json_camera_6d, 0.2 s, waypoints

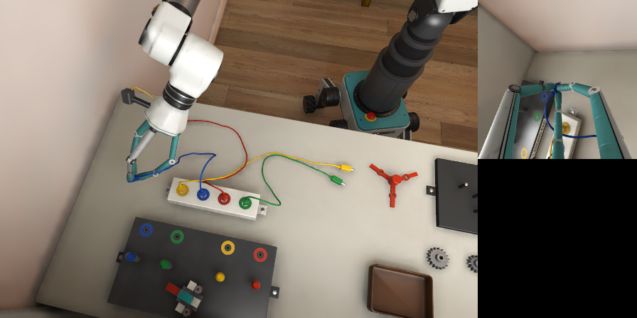R -230 34 695, -54 72 45, 30 -33 89, 6, tips 0 -12 198, 4 2 196, -9 8 199. Base. Camera 1556, -1 -38 -93
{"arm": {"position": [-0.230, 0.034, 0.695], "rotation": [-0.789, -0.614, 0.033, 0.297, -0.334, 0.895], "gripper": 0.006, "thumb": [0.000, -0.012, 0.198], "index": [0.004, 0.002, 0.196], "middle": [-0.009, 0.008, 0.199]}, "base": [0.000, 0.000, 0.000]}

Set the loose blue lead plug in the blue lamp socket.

{"arm": {"position": [-0.222, 0.084, 0.677], "rotation": [-0.724, -0.603, 0.336, 0.532, -0.178, 0.828], "gripper": 0.000, "thumb": [0.000, -0.004, 0.196], "index": [0.000, 0.000, 0.194], "middle": [0.001, -0.001, 0.195]}, "base": [0.000, 0.000, 0.000]}
